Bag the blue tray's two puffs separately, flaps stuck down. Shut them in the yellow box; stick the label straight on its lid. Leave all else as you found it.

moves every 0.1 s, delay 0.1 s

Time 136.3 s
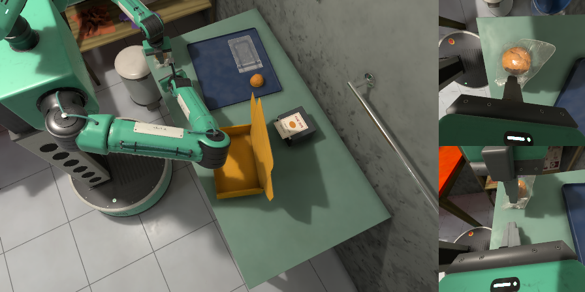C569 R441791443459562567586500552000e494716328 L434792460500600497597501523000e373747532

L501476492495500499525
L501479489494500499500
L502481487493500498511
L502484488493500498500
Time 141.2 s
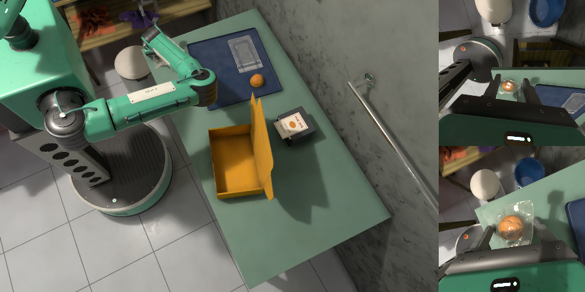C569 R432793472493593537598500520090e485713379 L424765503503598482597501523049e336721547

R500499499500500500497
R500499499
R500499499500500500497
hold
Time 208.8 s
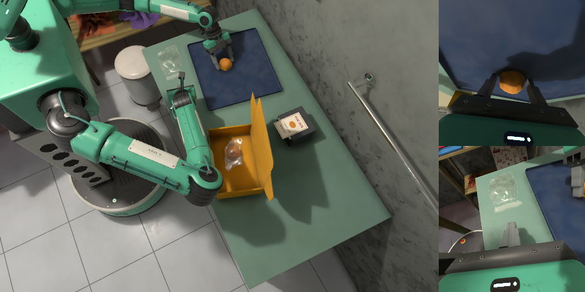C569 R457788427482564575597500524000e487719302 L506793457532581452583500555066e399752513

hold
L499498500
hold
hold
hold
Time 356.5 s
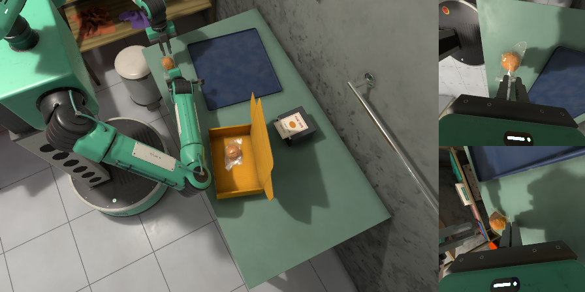C569 R448793445472561574522579443002e477751313 L443776459508597478593500536016e375729539

hold
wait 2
L500501496501500500500
L501504493502500501497
L502506489504500501500
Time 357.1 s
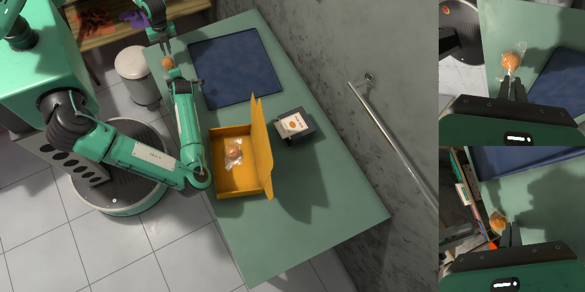C569 R448793445472561574522579443002e477751313 L443776458508597478593500536012e377730538

L503507487505500501500
L502508487504500502500
L502509489504500502500
L501509492503500501500
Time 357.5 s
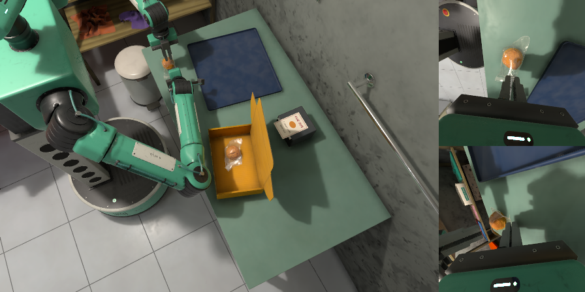C569 R448793445472561574522579443002e477751313 L444779453506598483593500536008e383732535

L501509495502500500500
L500509497502500500500
L500509497502500501500
L500509497
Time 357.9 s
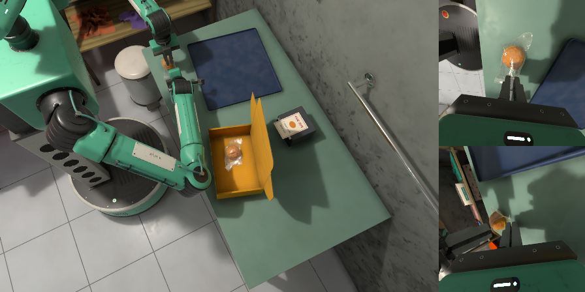C569 R448793445472561574522579443002e477751313 L445784451505599487593500536008e387734532

L500509498501500500497
L500509499
L500508499500500500508
L499507499
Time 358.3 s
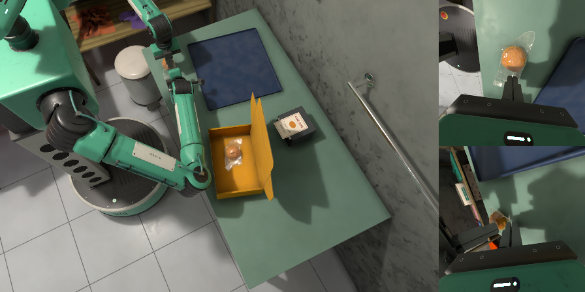C569 R448793445472561574522579443002e477751313 L445788450504599489593500536000e388736531

L499507499501500500500
L499507500
L499507501501500500500
L499506501
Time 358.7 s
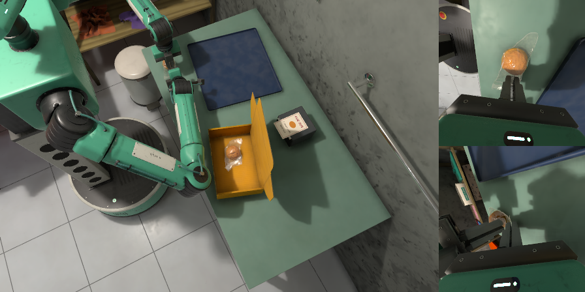C569 R448793445472561574522579443002e477751313 L445791450504599490593500536006e387737530

L499504500
L499502500
hold
hold
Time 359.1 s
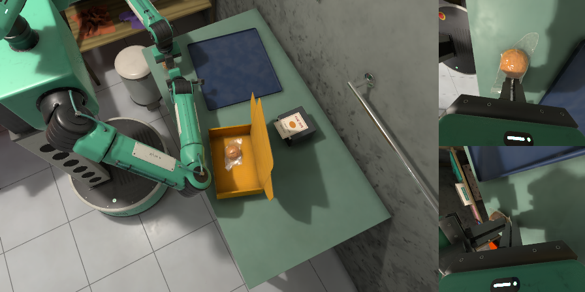C569 R448793445472561574522579443002e477751313 L445793450504599490593500536006e387738530

hold
L500497499499500500500
L500494498498500499500e500496502
L500490498497500498500
L499486498495500498503
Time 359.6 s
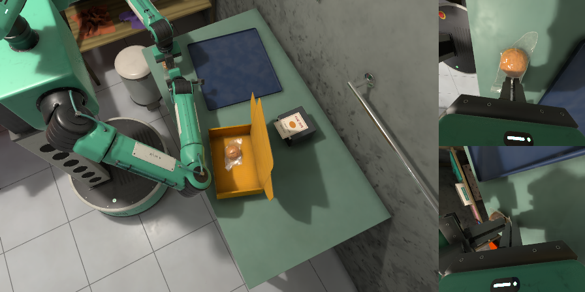C569 R448793445472561574522579443002e477751313 L445792450504599488593500536006e387737531

L499484499495500498500
L498484501495500498509
L498486504494500498500
L496488508493500498510
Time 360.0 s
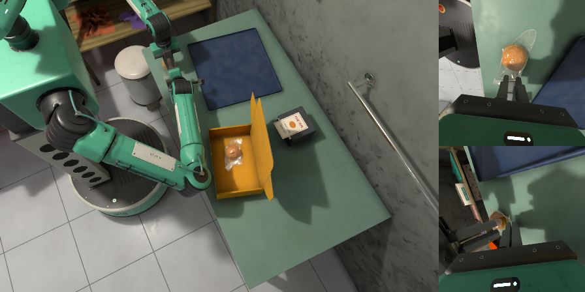C569 R448793445472561574522579443002e477751313 L445786450507598482593500536015e384735533

L495489510493500497500
L494489511493500497509
L495489511492500497500
L495490511492500497506
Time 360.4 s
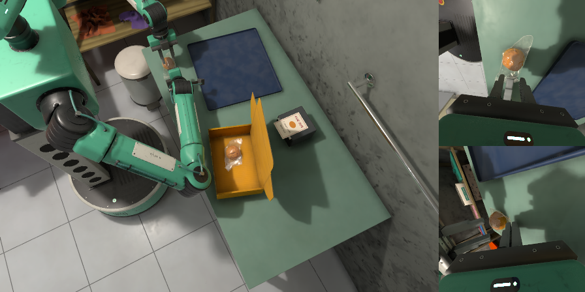C569 R448793445472561574522579443002e477751313 L444782454511595472593500536034e375733538

L496491509494500497500
L496493507496500498500
L498496503497500499500
L499498501
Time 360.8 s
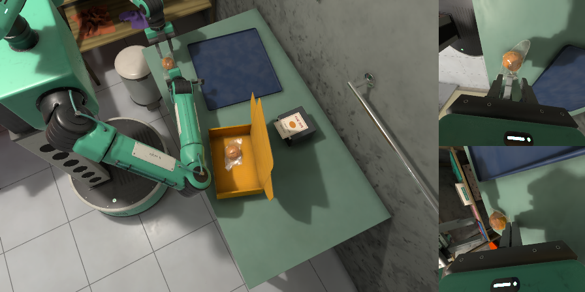C569 R448793445472561574522579443002e477751313 L442778458514592463593500536040e366731541

hold
hold
L500501496499500499492
L502503493496500498480
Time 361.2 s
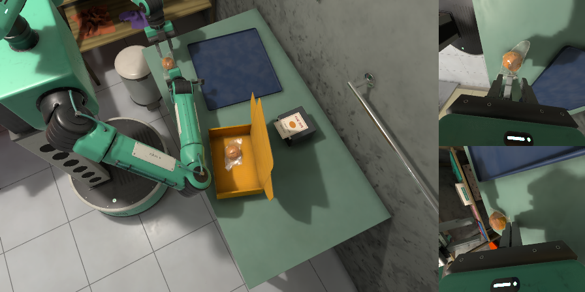C569 R448793445472561574522579443002e477751313 L442778459515591462593500536040e365731542

L503506491494500498500
L503507490493500497489
L503507489492500496500
L503507489492500497500
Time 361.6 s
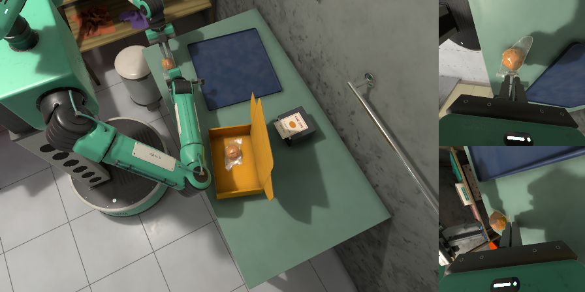C569 R448793445472561574522579443002e477751313 L443780455517588455593500536008e363734541

L502506492493500497500
L501506495495500498500
L500507498496500498500
L499508498496500498503
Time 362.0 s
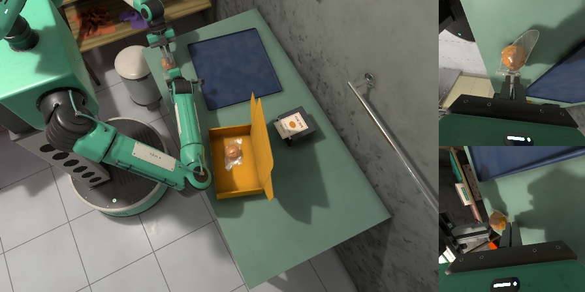C569 R448793445472561574522579443002e477751313 L445783452521582447593500536008e361737540

L499507499496500498503
L499507499497500499497
L500506499497500499500
L500505499
